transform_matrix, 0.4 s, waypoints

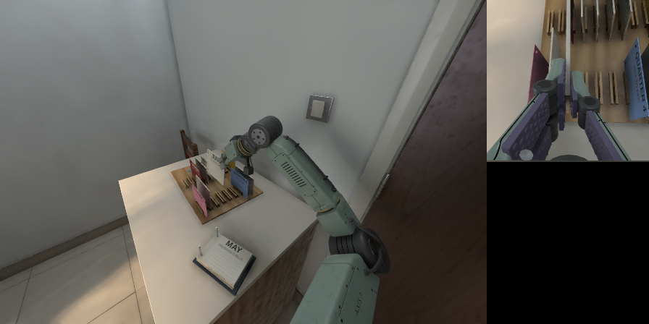R 749 195 241, 39 63 -67, 74 -65 -17, 3. Base. Camera 245 18 551, 85 17 -50, 20 -98 0
matrix: 0.545 0.742 0.391 0.749 0.434 -0.648 0.626 0.195 0.718 -0.172 -0.675 0.241; gripper: 0.003
base: 0.000 0.000 0.000

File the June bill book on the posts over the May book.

matrix: 0.705 0.684 0.189 0.709 0.363 -0.577 0.731 0.170 0.609 -0.447 -0.655 0.243; gripper: 0.000
